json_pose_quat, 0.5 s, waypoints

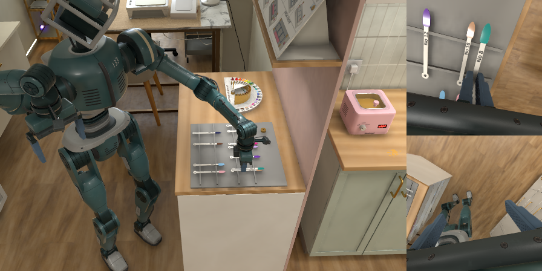R 375 -301 506, 0 0 -100, 0 -100 0, 110. L 546 303 61, 0 0 -100, 71 -70 0, 7. Base. Camera 1137 -554 1191, -51 53 -68, 73 68 -1
{"right": {"position": [0.375, -0.301, 0.506], "rotation": [0.001, -1.000, 0.000, 0.000], "gripper": 0.110}, "left": {"position": [0.546, 0.303, 0.061], "rotation": [0.001, -0.923, -0.385, -0.003], "gripper": 0.007}, "base": [0.000, 0.000, 0.000]}

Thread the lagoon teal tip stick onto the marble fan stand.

{"right": {"position": [0.375, -0.300, 0.506]}, "left": {"position": [0.473, 0.389, 0.102], "rotation": [0.001, -0.913, -0.408, 0.001], "gripper": 0.000}}
